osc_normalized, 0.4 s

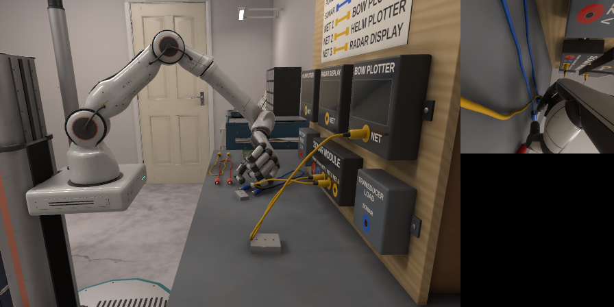R 532 -100 867, -68 -45 -58, 56 -83 0, 14, tips 25 41 154, 25 92 157, 9 61 105, -14 57 94, -30 55 85. Base. Camera 448 -959 1175, 5 97 -23, 100 -5 -1

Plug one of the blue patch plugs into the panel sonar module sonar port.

[-0.032, 0.067, -0.041, 0.000, 0.000, 0.000, 0.80, 0.000, 0.000, 0.000, 0.000, 0.000, 0.000, 0.000, 0.000, 0.000, 0.000, 0.000, 0.000, 0.000, 0.000, 0.000, 0.000, 0.000, 0.000]
